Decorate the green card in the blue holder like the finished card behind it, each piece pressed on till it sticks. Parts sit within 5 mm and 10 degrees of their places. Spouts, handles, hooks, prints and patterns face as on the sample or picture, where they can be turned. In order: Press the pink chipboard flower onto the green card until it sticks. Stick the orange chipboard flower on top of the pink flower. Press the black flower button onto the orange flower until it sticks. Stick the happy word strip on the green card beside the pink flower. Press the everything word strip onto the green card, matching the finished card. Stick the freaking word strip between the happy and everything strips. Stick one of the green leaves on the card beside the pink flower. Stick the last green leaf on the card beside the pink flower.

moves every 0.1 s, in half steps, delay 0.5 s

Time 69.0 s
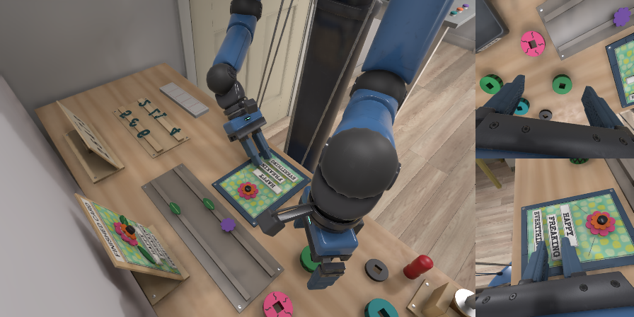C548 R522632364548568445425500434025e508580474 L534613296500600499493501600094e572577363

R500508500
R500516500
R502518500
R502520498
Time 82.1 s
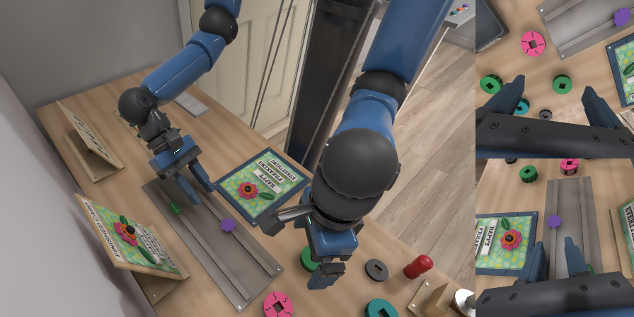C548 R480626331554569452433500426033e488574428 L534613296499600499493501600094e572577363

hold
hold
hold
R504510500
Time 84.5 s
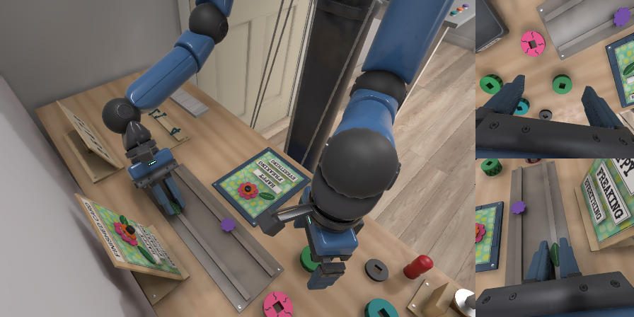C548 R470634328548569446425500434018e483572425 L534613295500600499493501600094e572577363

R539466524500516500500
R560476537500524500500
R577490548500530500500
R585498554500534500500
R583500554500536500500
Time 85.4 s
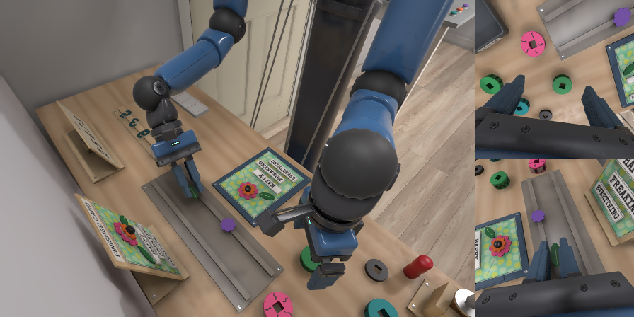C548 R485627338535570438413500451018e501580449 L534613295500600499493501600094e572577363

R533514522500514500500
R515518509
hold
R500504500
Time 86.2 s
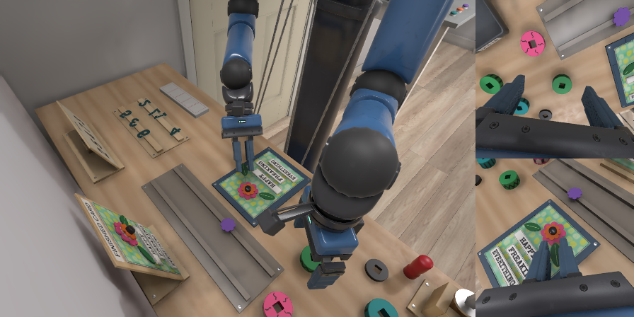C548 R509630354511569429401499484018e506580475 L534613296500600499493501600094e572577363

R500518498
R500516500
R500512500
R500506500500500500510
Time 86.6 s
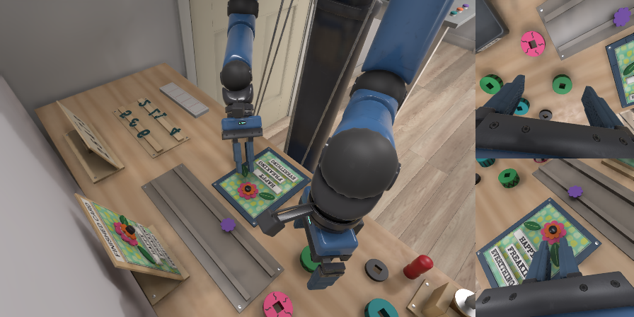C548 R508630354511569429401500484018e506580474 L534613296499600499493501600094e572577363

R500502500500500500504
hold
R500500500
hold
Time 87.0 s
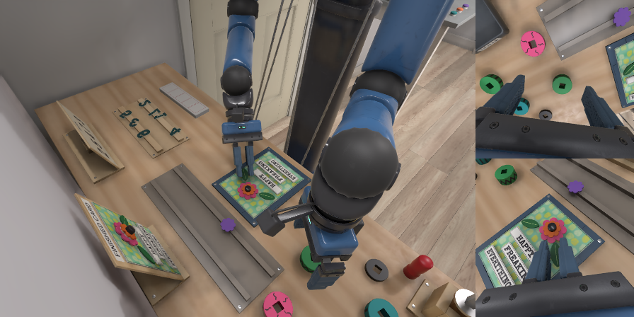C548 R509634353511569429401500484018e506580474 L534613295500600499493501600094e572577363

hold
hold
hold
R500490500
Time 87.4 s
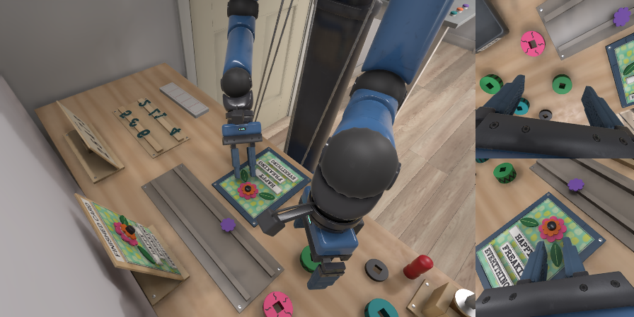C548 R509635353512569429401500484022e506580474 L534613296500600499493501600094e572577363

R500484500500500500478
R500488500
hold
hold
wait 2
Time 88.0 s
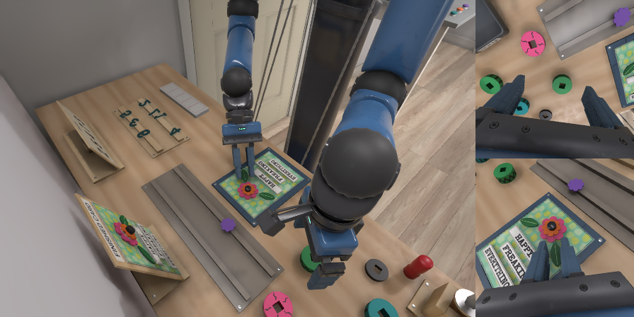C548 R509633353511569429401500484022e506580474 L534613295500600499493501600094e572577363

R500500502
R500506502
R500514504
R500518502
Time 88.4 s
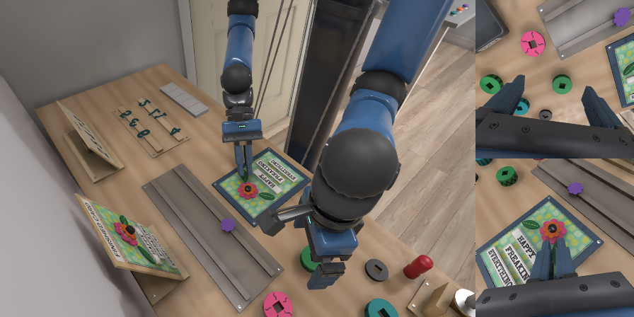C548 R509633353511569429401500484000e506580474 L534613296500600499493501600094e572577363

R500520500
hold
R500522504
hold
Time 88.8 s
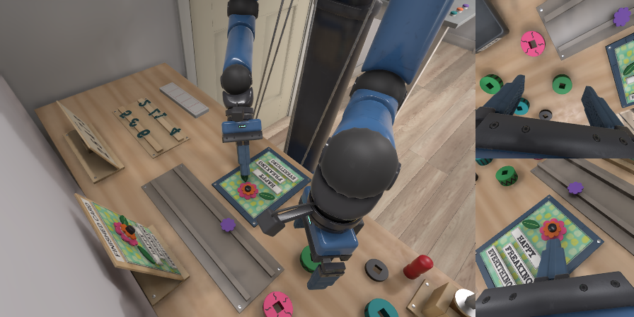C548 R509634354512569429401500484000e506580474 L534613296499600499493501600094e572577363

hold
R500508508
R499492510
R498468506
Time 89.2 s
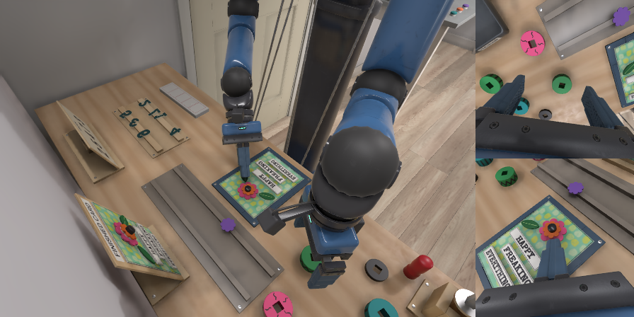C548 R509634353511568427401500485000e506580474 L534613296499600499493501600094e572577363

R498444506502500500540
R495432528500500500540
R493426550500500500540
R489440561500500500540
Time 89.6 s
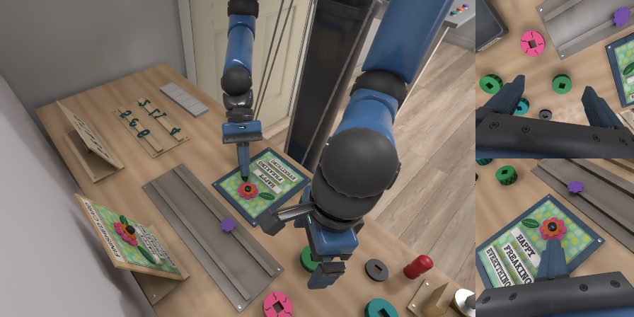C548 R508632354512569429401500484000e506580475 L534613296500600499493501600094e572577363

R489460559500500500540
R492476544500500500540
R493486526500500500528
R497494512
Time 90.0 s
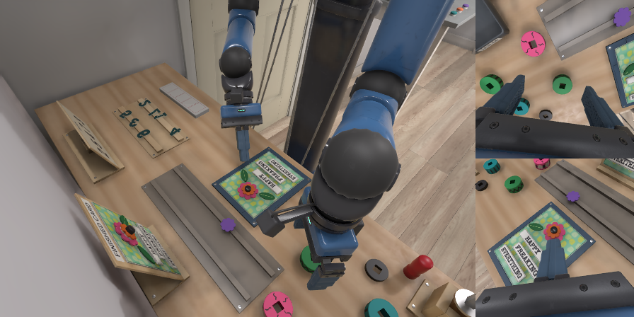C548 R507617362512569429401500484010e507578482 L534613295499600499493501600094e572577363

hold
hold
hold
hold
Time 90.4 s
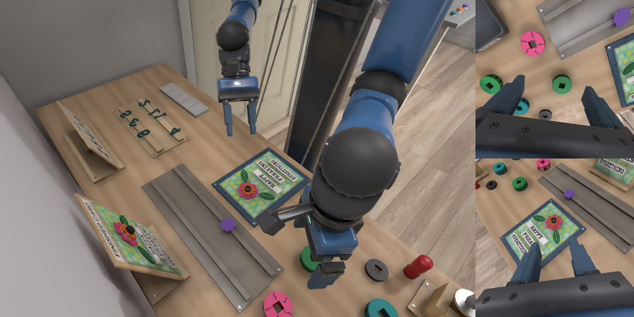C548 R505613370512569429401500484060e510575491 L534613296499600499493501600094e572577363

hold
hold
hold
hold
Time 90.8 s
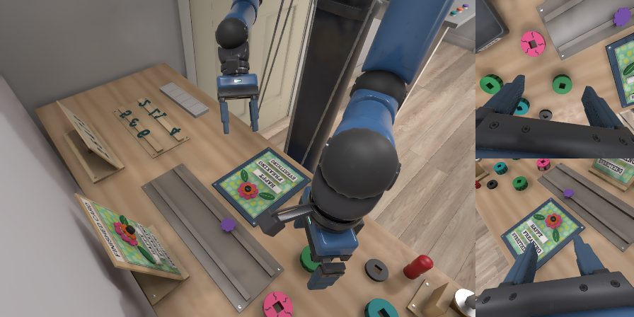C548 R505613370512570429401501484060e510575491 L534613295500600499493501600094e572577363

hold
hold
hold
hold
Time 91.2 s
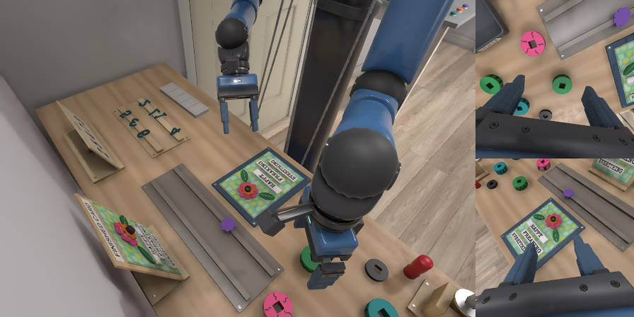C548 R505613370512570429401500484060e510575491 L534613295500600499493501600094e572577363

done
